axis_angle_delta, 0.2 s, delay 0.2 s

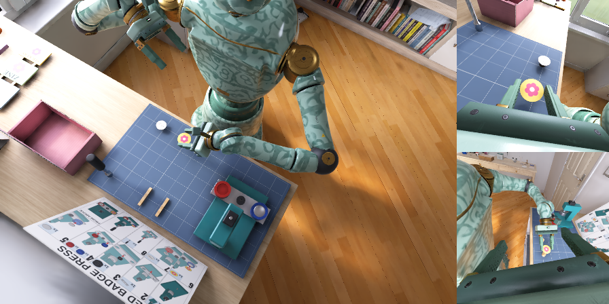R 335 -95 1140, 11 87 -48, 93 8 36, 110. L 457 10 899, 12 -79 -61, -99 -16 2, 47. Base. Camera 760 278 1815, -34 -11 -93, -49 87 8

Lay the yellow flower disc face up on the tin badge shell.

right position: 0.0 0.0 0.0; rotation: -0.66 -0.72 -0.20 0.1
left position: 2.3 8.6 3.9; rotation: 0.00 0.00 1.00 11.5; gripper: 4.7
base: 0.0 0.0 0.0
